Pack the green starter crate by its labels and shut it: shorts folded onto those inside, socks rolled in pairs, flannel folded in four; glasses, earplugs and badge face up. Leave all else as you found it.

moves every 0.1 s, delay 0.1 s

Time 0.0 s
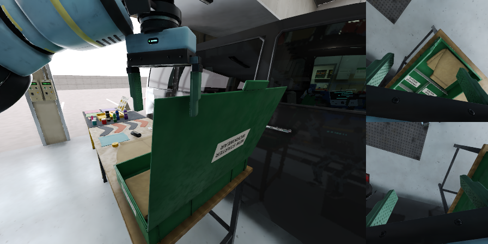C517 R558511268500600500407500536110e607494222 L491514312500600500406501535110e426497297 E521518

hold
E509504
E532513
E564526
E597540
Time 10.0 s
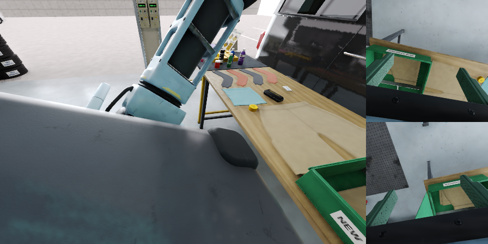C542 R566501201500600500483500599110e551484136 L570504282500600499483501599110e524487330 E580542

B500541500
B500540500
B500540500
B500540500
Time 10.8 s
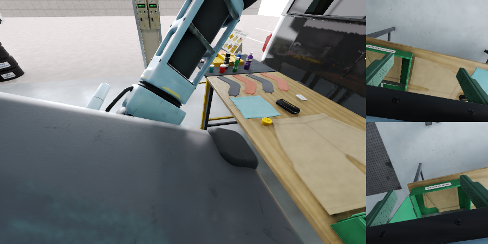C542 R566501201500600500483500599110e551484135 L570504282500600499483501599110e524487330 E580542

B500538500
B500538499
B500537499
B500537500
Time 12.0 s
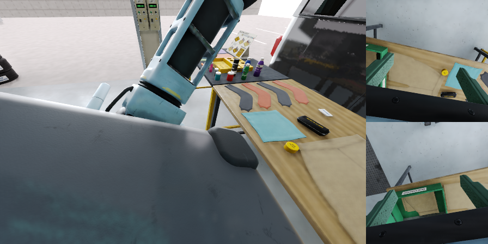C542 R566501201500600500483500599110e551484136 L570504282500600499483501599110e524487330 E580542

B500528500
B500527500
B500526500
B500525500
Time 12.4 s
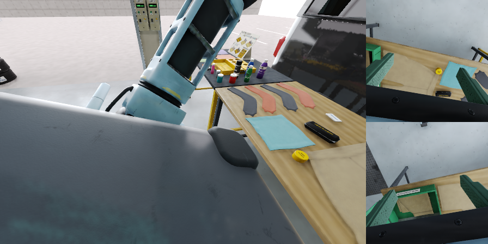C542 R566501201500600500483500599110e551484136 L570504282500600499483501599110e524487330 E580542

B500523500
B500522500
B500521500
B500520499
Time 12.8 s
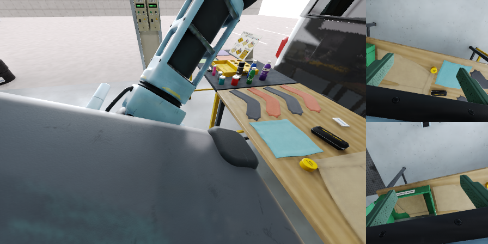C542 R566501201500600500483500599110e551484135 L570504282500600499483501599110e524487330 E580542

B500518499
B500516500
B500515500
B500514500
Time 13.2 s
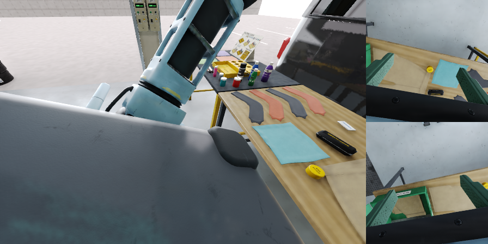C542 R566501201500600500483500599110e551484135 L570504282500600499483501599110e524487330 E580542

B500512500
B500510500
B500509500
B500507500
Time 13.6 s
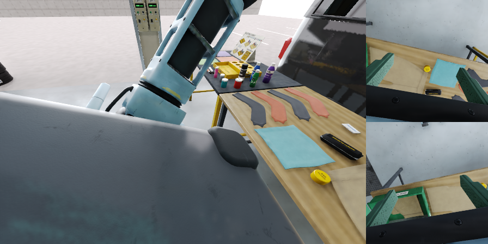C542 R566501201500600500483500599110e551484135 L570504282500600499483501599110e524487330 E580542

B500506500
B500504500
B500503500
hold
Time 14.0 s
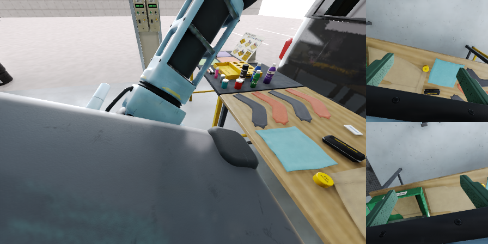C542 R566501201500600500483500599110e551484135 L570504282500600499483501599110e524487330 E580542

hold
hold
E492498
E471494
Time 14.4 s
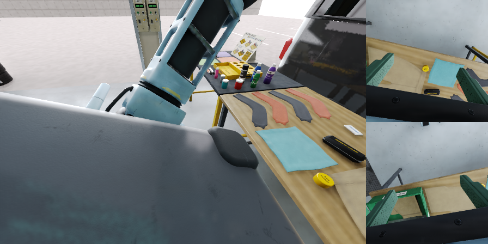C542 R566501201500600500483500599110e551484136 L570504282500600499483501598110e524487330 E580542

E440487
E406480
E379475
E363471
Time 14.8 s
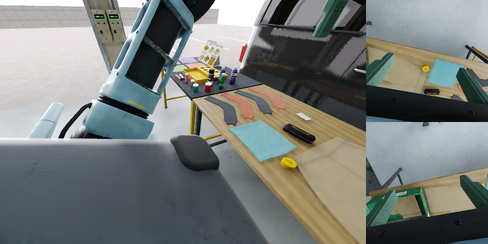C538 R571503219500600500457500590110e575486152 L553506298500600499456501590110e495488332 E564539

E359470
E369472
E392477
E425484
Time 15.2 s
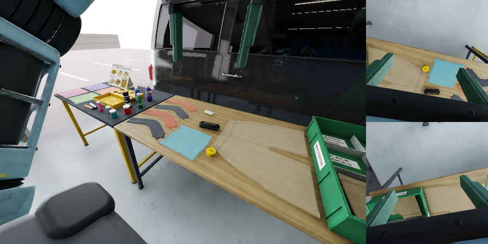C531 R564506259500600500414500550110e605488206 L505509314500600500413501550110e438491309 E530531

hold
hold
hold
hold
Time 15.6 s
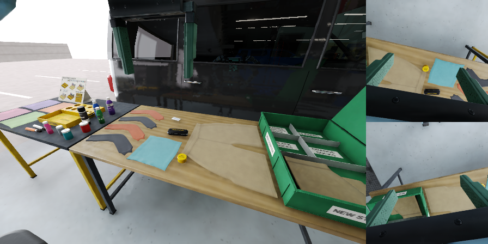C529 R556506270500600500405500532110e607489226 L488509313501600500405501532110e423492295 E519529

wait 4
R500502501
R501504503500501500500
R503507505500502499500e503505505
R504510506501503499500e505509508
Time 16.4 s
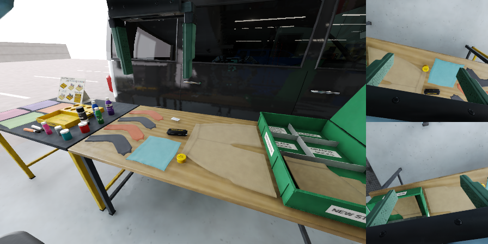C529 R556507271500600500406500533110e607490227 L488510313501600500405501532110e423492295 E519529

R504513509501505499500e507511510
R505516512501509500500e508513511
R507518515502513500500e509515511
R509522518503516501500e510519513
